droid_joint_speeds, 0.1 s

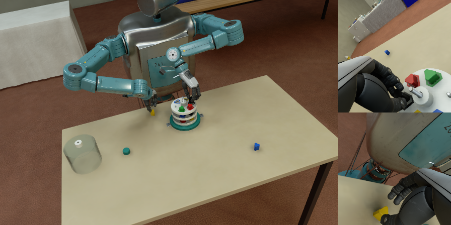R joints 108 51 -118 129 119 -56 -79, 288 -154 51, 0 0 -100, -75 66 0, 30, tips 15 24 124, 24 70 126, 6 69 125. L joints 112 7 -100 120 69 -103 135, 419 15 133, 1 0 -100, -91 -41 -1, 12, tips 15 -32 124, 24 -59 125, 6 -59 125. Torso joints 236. Base. Camera 1399 -414 941, -74 23 -64, 38 92 -10

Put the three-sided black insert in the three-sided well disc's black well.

[-0.11, -0.04, -0.07, -0.06, -0.12, 0.12, 0.00, 0.69, 0.000, 0.000, 0.000, 0.000, 0.000, 0.000, 0.000, 0.000, 0.000, 0.13, -0.03, -0.17, 0.03, 0.06, 0.18, 0.10, 1.00, 0.001, -0.014, -0.008, -0.001, 0.009, -0.008, 0.000, 0.011, -0.011, 0.000, 0.000, 0.000, 0.00]
